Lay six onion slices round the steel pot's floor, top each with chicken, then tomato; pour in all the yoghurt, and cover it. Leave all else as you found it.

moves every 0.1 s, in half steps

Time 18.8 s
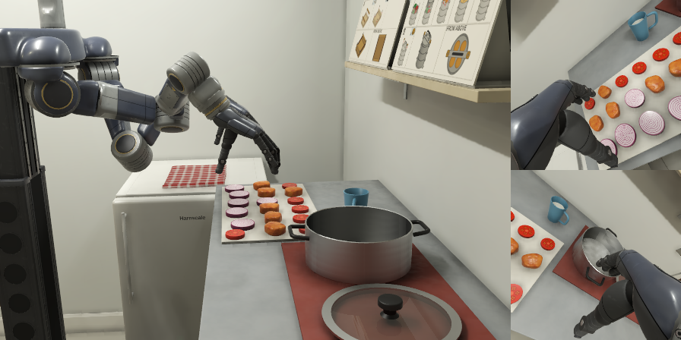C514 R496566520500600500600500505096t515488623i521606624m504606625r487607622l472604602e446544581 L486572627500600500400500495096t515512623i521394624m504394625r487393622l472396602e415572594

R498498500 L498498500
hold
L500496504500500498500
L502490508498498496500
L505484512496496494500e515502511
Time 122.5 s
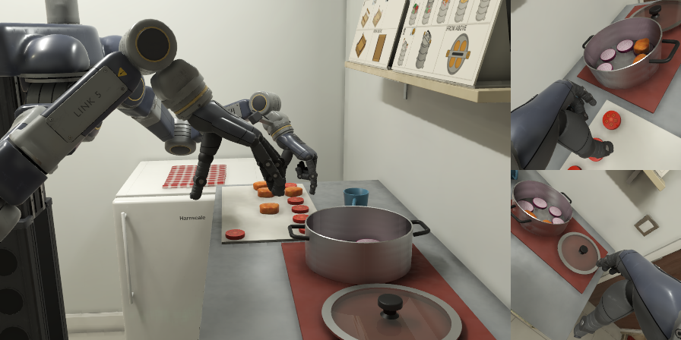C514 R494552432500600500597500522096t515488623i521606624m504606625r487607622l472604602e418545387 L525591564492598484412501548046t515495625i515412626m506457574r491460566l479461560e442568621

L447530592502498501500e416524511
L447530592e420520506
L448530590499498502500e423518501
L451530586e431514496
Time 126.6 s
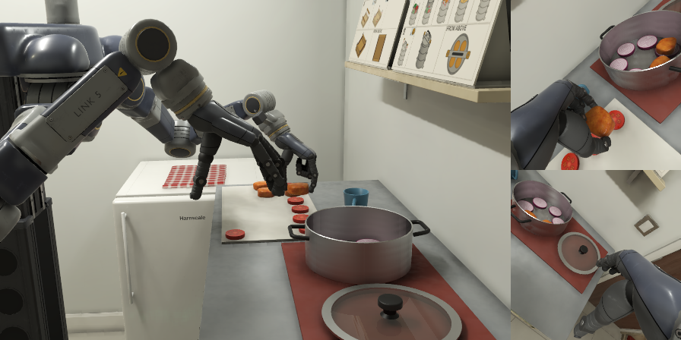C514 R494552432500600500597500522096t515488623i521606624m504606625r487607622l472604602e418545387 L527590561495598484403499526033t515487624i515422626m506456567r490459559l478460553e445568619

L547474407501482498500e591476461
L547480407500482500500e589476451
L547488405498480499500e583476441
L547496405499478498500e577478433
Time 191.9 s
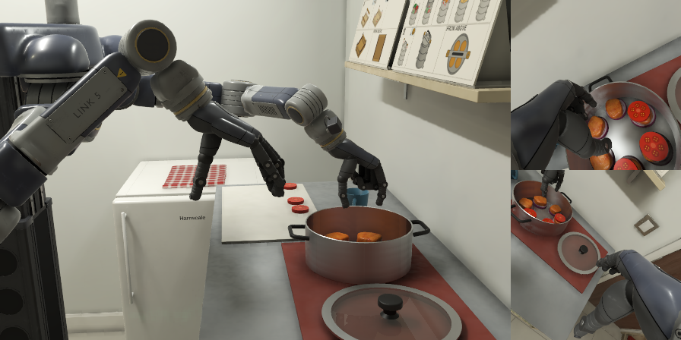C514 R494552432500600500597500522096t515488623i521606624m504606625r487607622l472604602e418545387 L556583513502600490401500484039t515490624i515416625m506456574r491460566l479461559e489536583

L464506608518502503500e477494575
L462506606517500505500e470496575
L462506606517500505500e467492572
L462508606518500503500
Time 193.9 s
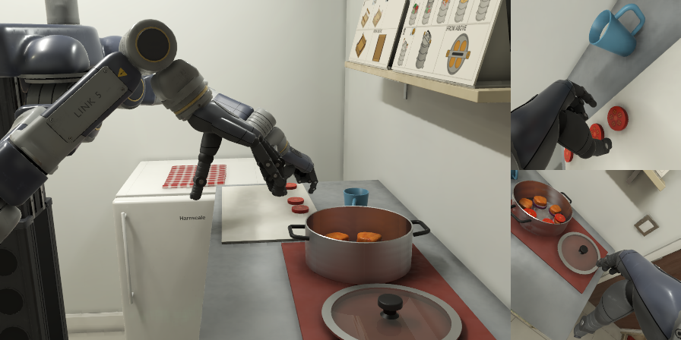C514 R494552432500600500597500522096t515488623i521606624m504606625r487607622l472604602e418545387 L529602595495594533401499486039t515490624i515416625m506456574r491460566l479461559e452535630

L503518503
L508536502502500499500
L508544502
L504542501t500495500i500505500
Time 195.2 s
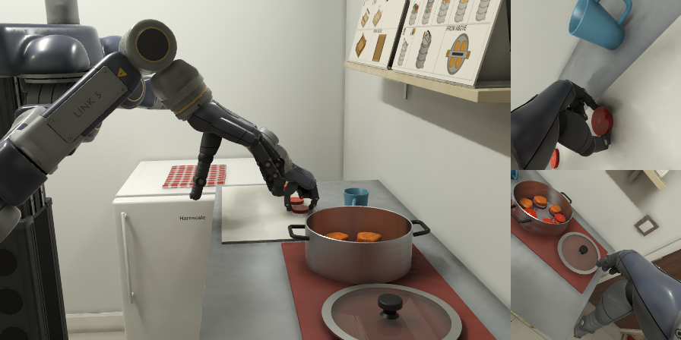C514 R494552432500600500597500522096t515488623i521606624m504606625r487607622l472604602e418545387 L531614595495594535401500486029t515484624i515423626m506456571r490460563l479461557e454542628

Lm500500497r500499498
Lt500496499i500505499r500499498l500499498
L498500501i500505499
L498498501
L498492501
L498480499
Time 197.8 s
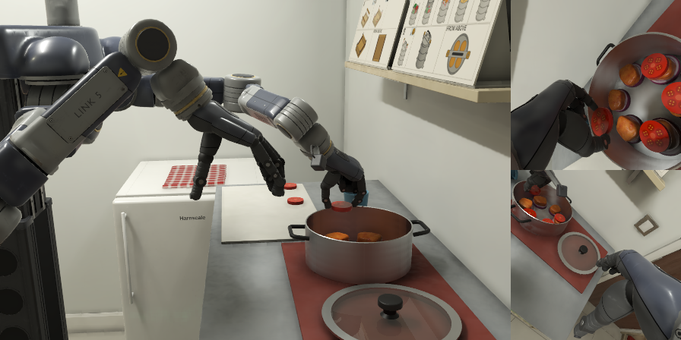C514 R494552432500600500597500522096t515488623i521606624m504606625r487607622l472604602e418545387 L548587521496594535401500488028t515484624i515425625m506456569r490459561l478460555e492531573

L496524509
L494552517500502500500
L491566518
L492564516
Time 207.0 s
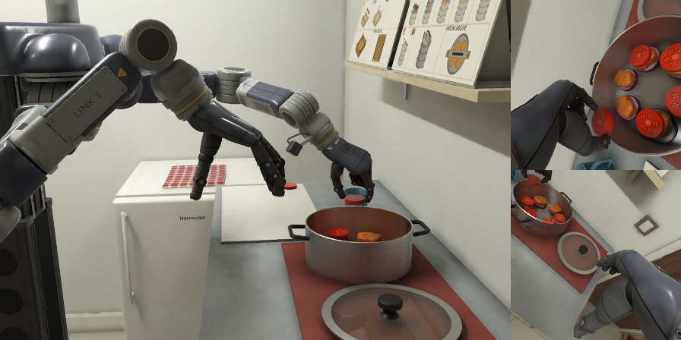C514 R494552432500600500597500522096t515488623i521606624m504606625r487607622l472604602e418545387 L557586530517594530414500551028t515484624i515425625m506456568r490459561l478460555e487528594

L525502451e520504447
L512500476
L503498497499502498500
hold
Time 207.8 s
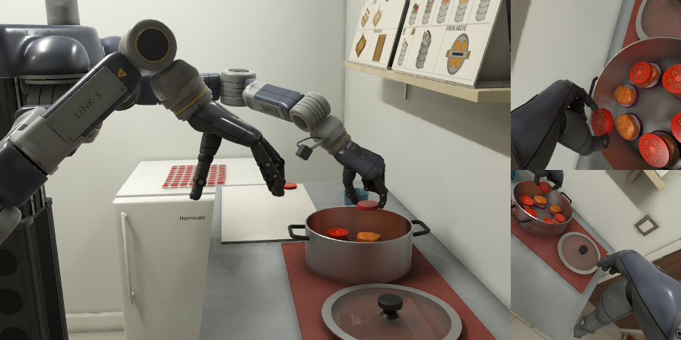C514 R494552432500600500597500522096t515488623i521606624m504606625r487607622l472604602e418546387 L562587521519594528416500554028t514484625i515425625m506456568r490459561l478460555e489529587

L497500503
hold
hold
hold
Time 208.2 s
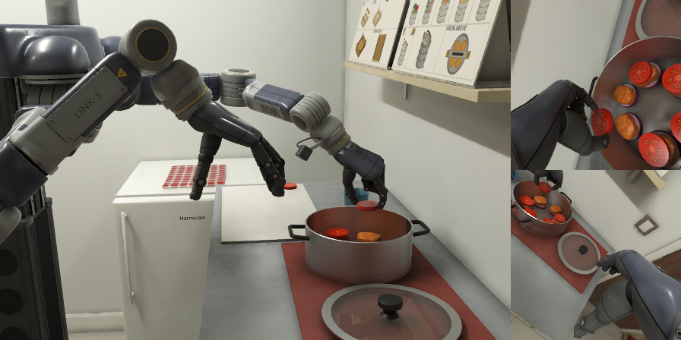C514 R494552432500600500597500522096t515488623i521606624m504606625r487607622l472604602e418546387 L562587521519594528416500554028t514484625i515425625m506456568r490459561l478460555e489529588

hold
L502524507
L507552514502500501500
L508566517
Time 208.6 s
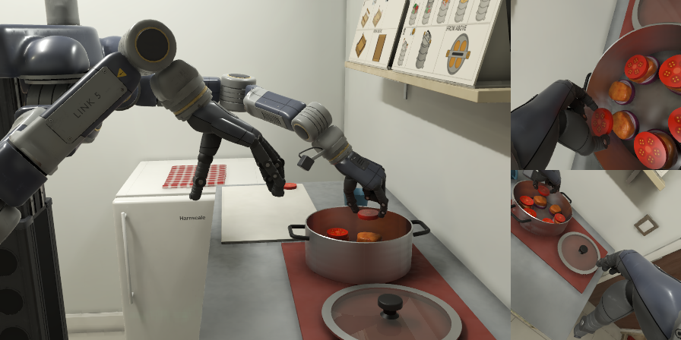C514 R494552432500600500597500522096t515488623i521606624m504606625r487607622l472604602e418546387 L563595523518594529416499554028t514484625i515425625m506456568r490459561l478460555e489532587

L509564515e498532493
L504550509e497520495
L499532504t501497500i501503500
L498514501t500499500i500501500
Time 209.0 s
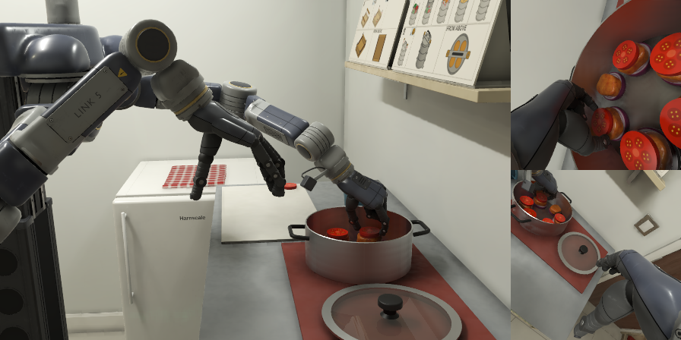C514 R494552432500600500597500522096t515488623i521606624m504606625r487607622l472604602e418545387 L564604524518594529416499554029t514484625i515424625m506456568r490459561l478460555e488538586

Lt500501500i500499500
Lt500502500i500498500
Lt500503500i500497500
Lt500504500i500496500
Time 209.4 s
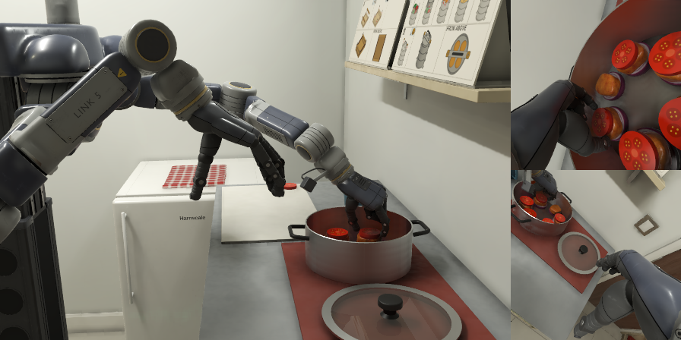C514 R494552432500600500597500522096t515488623i521606624m504606625r487607622l472604602e418546387 L565605524518594529416500554032t514486625i515422625m506456568r490459561l478460555e488538586

Lm500500501r500500501l500500501
Lt501502500m500500503r500500502l500500502
Lt501500500i500499500m500500504r500501503l501501503
Li500499500m500500504r500500502l501501503
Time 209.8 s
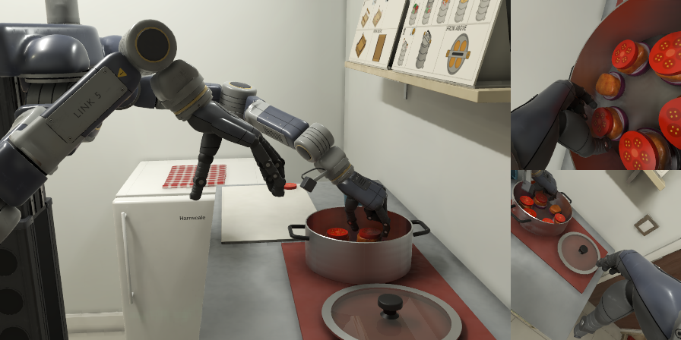C514 R494552432500600500597500522096t515488623i521606624m504606625r487607622l472604602e418545387 L564605524518594529416500554036t514489625i515419625m506456571r490460563l478460557e488538586

Lr500500502
Lm500500502r500500502
hold
L498494501
L496470501
L494440498
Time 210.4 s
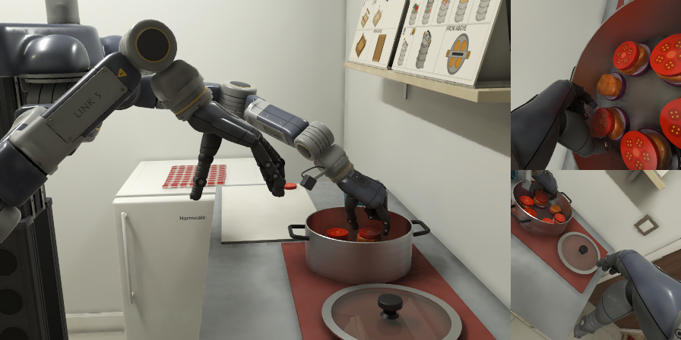C514 R494552432500600500597500522096t515488623i521606624m504606625r487607622l472604602e418546387 L564604524518594529416500554036t515488625i515419625m506457574r490460566l479461559e488537587

L486414490
L475404492t500502500i500497500e501450511
L461430529500504500500e486458548
L454466573500508500500e466480584
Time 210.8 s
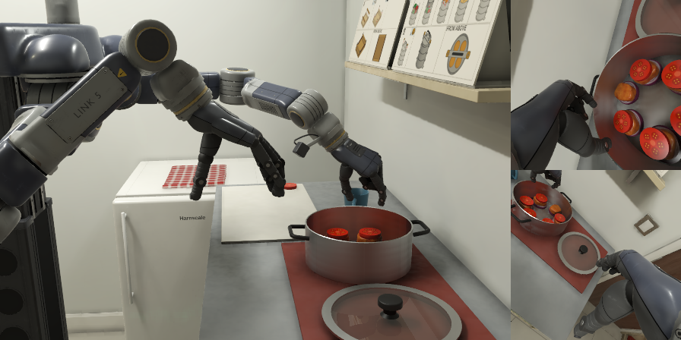C514 R494552432500600500597500522096t515488623i521606624m504606625r487607622l472604602e418545387 L560585524519594529417500555038t515489625i515416625m506457574r490460566l479461559e487528592

L451492601500508500500e449496602
L452504607500508500500e439502600
L453512608499510502500e433502592
L458512605499510502500e427504584
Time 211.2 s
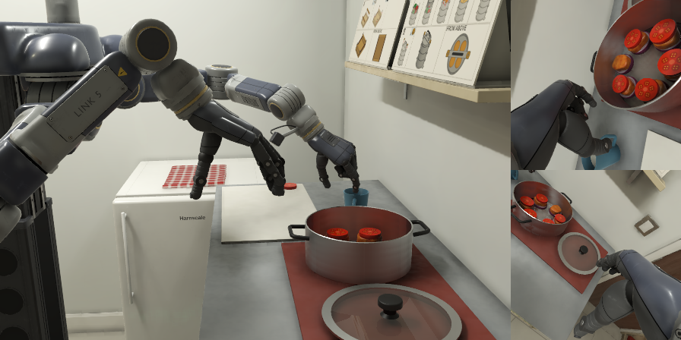C514 R494552433500600500597500523096t515488623i521606624m504606625r487607622l472604602e418545387 L550585547521594527421500561039t515490625i515416625m506456574r490460566l479461559e474527613

L464512606499510502500e423508575
L468514609500510500500e421504564
L471516610500510500500e419500558
L473516611500508500500
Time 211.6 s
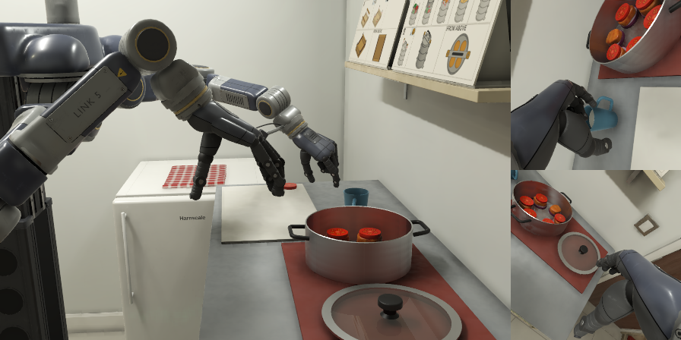C514 R494552432500600500597500522096t515488623i521606624m504606625r487607622l472604602e418545387 L543587567523594526425500566039t515490625i515416625m506456574r490460566l479461559e456528629

L475518611500508500500
L477518612499510502500
L478516610502510501500
L478516610502510501500e438526517
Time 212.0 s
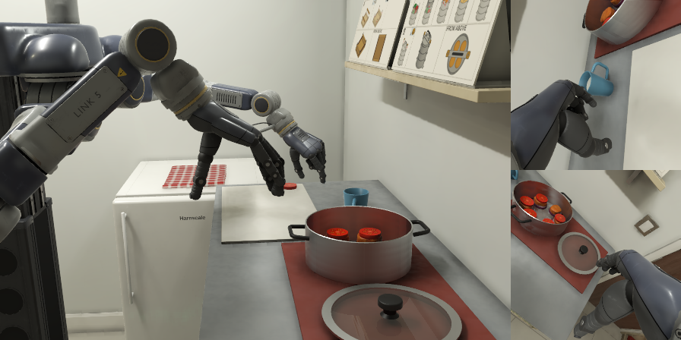C514 R494552432500600500597500522096t515488623i521606624m504606625r487607622l472604602e418546387 L537592594525594524430500572039t515490625i515416625m506456574r490460566l479461559e439532636

L476516609500510500500e446530511
L476516609500512500500e453536504
L478516610502512501500e465538499
L478518610502510501500e474532497
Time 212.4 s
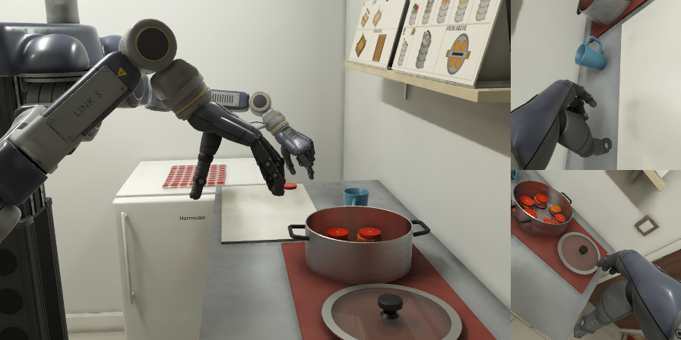C514 R494552432500600500597500522096t515488623i521606624m504606625r487607622l472604602e418545387 L533596618526594522436500577039t515490625i515416625m506456574r490460566l479461559e428540637

L476518609500510500500e486524496
L476516609500510500500e499520496
L476516607502510501500e510516494
L477516604502510501500e522508495
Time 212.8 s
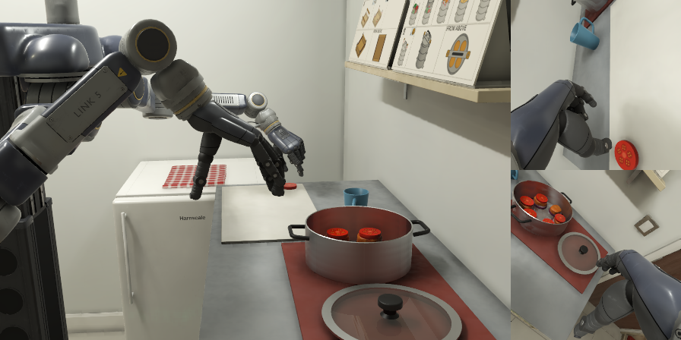C514 R494552433500600500597500522096t515488623i521606624m504606625r487607622l472604602e418546387 L527600642528594519442500581039t515490625i515416625m506456574r490460566l479461559e427545636

L482512584502508501500e528502495
L488508561502506501500e524496494
L492504531
hold
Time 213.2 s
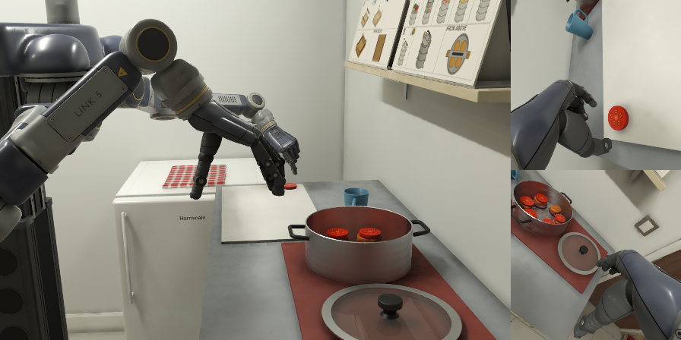C514 R494552433500600500597500522096t515488623i521606624m504606625r487607622l472604602e418545387 L525602656529594518446500584039t515490625i515416625m506456574r490460566l479461559e432545635

hold
L498498499
hold
L499502498
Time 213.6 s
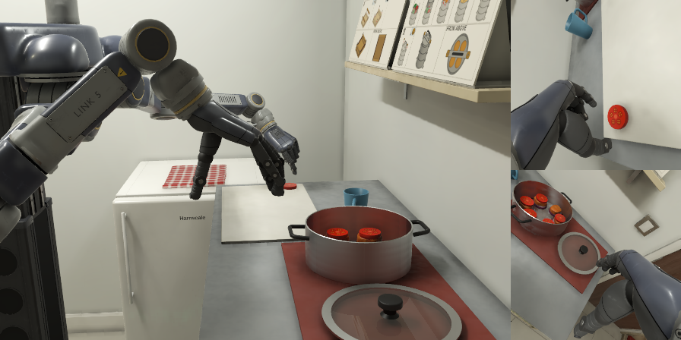C514 R494552433500600500597500522096t515488623i521606624m504606625r487607622l472604602e418545387 L525602656528594519446500584039t515490625i515416625m506456574r490460566l479461559e432545635

L502516492
L505532487501500498500
L505542489
L500542492t500496500i500505500
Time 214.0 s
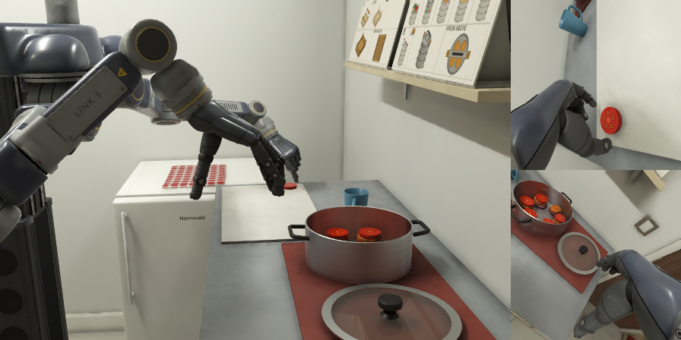C514 R494552433500600500597500522096t515488623i521606624m504606625r487607622l472604602e418545387 L526609654529594519446500584039t515490625i515416625m506456574r490460566l479461559e433548634

L499534496t500495500
L499522498i500505500
L498510499t500497500i500505500
Lt500497500i500505500
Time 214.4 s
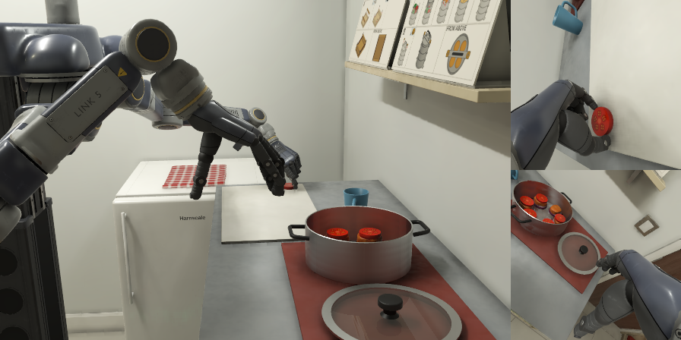C514 R494552433500600500597500522096t515488623i521606624m504606625r487607622l472604602e418545387 L526614654529594519446500584031t514485625i515422625m506456574r490460566l479461559e434551633

Lt500497500i500505500
Lt501498500i501502500
Lt501496500i501503500m500500498r500500498l500500498
Lt501494499i501504499m500500497r500500497
Lm500500497l500500497
Li500505499m500500497r500499498
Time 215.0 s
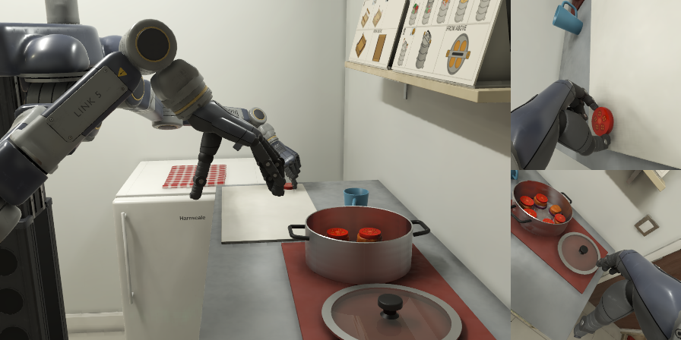C514 R494552433500600500597500522096t515488623i521606624m504606625r487607622l472604602e418545387 L526614654529594519446500584029t515484624i516424625m506456571r490460563l479461557e434551633

Li500505500m500500497r500499498l500499498
Lt500496500
hold
hold
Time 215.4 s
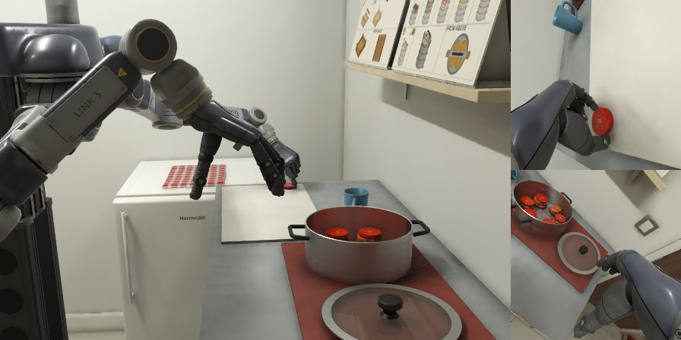C514 R494552433500600500597500522096t515488623i521606624m504606625r487607622l472604602e418545387 L526614654529594519446500584028t515484624i515425625m506456569r490459561l478460555e434551633

L499498498
hold
L499498498
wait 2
L498490499
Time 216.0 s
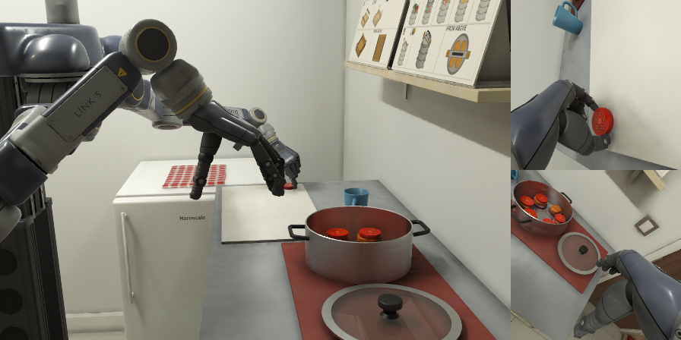C514 R494552433500600500597500522096t515488623i521606624m504606625r487607622l472604602e418545387 L526614653529594519446500584028t515484625i515425625m506456569r490459561l478460555e434551633

L499478498e498482508
L498456491
L501438480
L508444446500502500500
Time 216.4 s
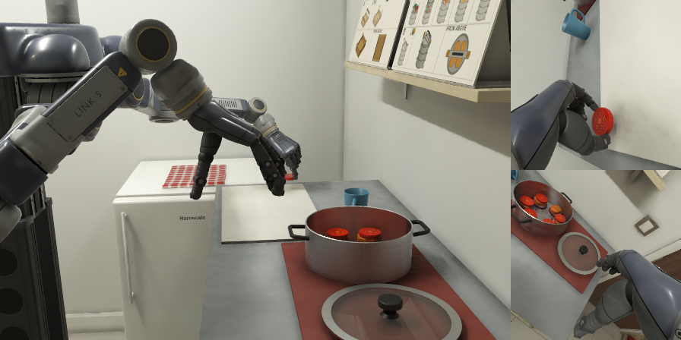C514 R494552433500600500597500522096t515488623i521606624m504606625r487607622l472604602e418545387 L527604650529594519446500584028t515484625i515425625m506456569r490459561l478460555e431547635

L514458413500504500500e486486507
L517472395500504500500e492486506
L517478393500504500500e501486504
L518480391500504500500e510492501
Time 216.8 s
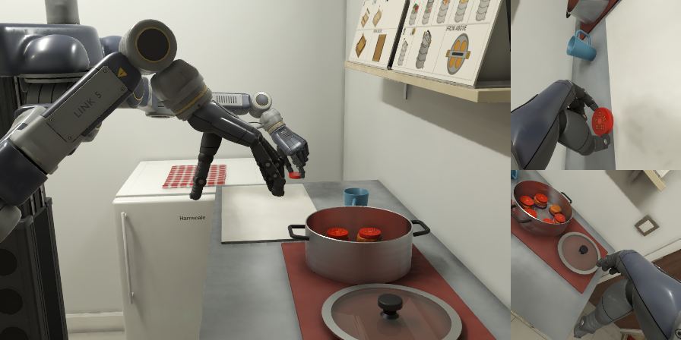C514 R494552432500600500597500522096t515488623i521606624m504606625r487607622l472604602e418546387 L531598628529594519448499586028t515484625i515425625m506456569r490459561l478460555e429544636

L520480392498504499500e521488499
L518480391498504499500e527484499
L517480393500504500500e536480497
L518480391500504500500e541480494
